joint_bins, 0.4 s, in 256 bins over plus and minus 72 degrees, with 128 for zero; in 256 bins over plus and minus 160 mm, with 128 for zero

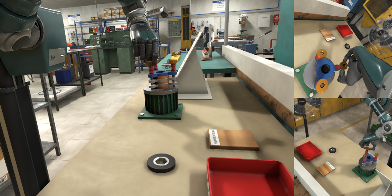R joints 129 21 -124 115 100 -94 151, 458 -92 170, 0 0 -100, 31 -95 0, 14, tips 15 26 107, 17 65 108, 6 44 67, -10 42 60, -22 41 54. Torso joints 610. Base. Camera 484 -772 264, -6 96 -28, 100 5 -7

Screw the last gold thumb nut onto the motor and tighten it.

132 155 127 152 88 159 62 60 128 124 128 127 132 128 128 127 132 128 127 132 128 128 129 128 128 128 128
